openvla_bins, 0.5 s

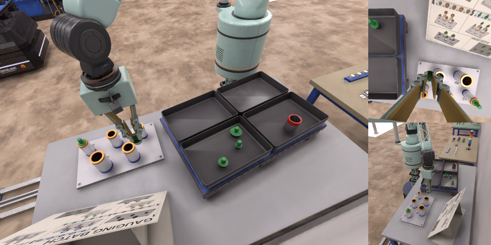R -179 42 615, 9 63 77, -94 31 -14, 15. Base. Camera 666, -7 -64 -77

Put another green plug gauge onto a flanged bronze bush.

96 140 141 128 128 128 0 128 128 128
